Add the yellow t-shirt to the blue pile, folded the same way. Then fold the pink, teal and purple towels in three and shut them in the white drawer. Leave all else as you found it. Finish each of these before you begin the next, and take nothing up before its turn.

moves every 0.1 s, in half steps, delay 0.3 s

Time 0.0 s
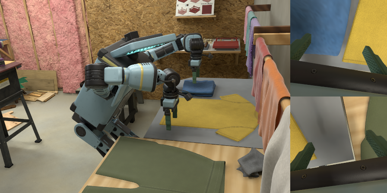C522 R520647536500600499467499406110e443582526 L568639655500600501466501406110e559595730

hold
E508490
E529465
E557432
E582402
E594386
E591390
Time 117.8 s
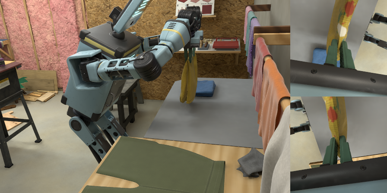C522 R547591587504599515595501470008e496577537 L556591616494599486405499530008e551579688

R497498521502520501500e494474499 L517498512500520502500e498478511
R495498522500522502500e492472500 L515498513502520501500e497474513
R494498524500522502500e493468504 L515496513502522501500e497476511
R494500526503524503500e493470504 L516500515500524502500e497478511
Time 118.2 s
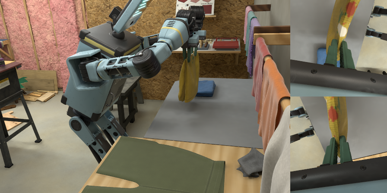C522 R546591592505599516590503456008e495573536 L559591618491599488410497544008e550575690

R496498526503524503500e493470506 L518498514500524502500e496478507
R496498528502524501500e496476509 L518496514502524501500e495474505
R495500530502526501500 L515500513503526503500e494476499
R495498530503528503500 L515498513503526503500e493476498
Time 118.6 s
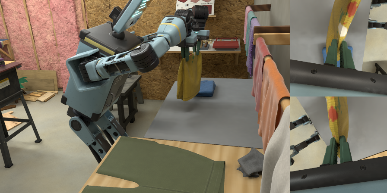C522 R544590598505599516581505441008e493566537 L563590621488599491419495559008e549570693

R495498532503528503500 L515500513502526501500e495480495
R498498533503528503500 L515498513502528501500e493480496
R498500533503528503500 L514498513503528503500e491480496
R498498533502528501500 L511496512502528501500e492480494
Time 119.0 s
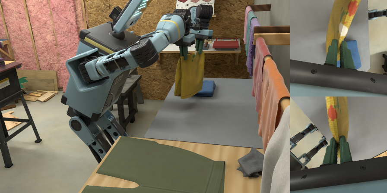C522 R544590603507598516569507428008e494563540 L566590624484599495430492571008e548565693

R498498533502528501500 L509498512502528501500e493484496
R498498535504528501500 L509498512504528501500e492482492
R500500535507528502500 L509498512504530501500e489478490
R500498535506528501500 L509498510504530501500e489476488
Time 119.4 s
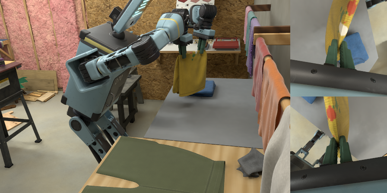C522 R543590612509598517550510414008e496561544 L569590627482598502450489586008e546561691

R500498535504528501500 L509498510506528499500e489478488
R500498535504528501500 L509498510506526499500e489480488
R502498534504526501500 L508498508504526499500e489482490
R502498534504526501500 L506498509504528499500e491482490
